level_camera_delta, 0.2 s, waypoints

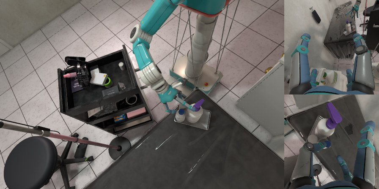R 41 679 223, 46 82 -34, -57 -2 -82, 42, tips 0 -28 124, 92 0 112, 0 28 123, -92 0 112. L 634 432 636, -43 41 -80, -90 -30 33, 126, tips 0 73 123, 73 0 123, 0 -73 123, -73 0 123. Camera 1677, -16 91 39, 98 18 0

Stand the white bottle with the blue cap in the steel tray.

R496475504500500500499i502500498m500499500r498500498 L500500500
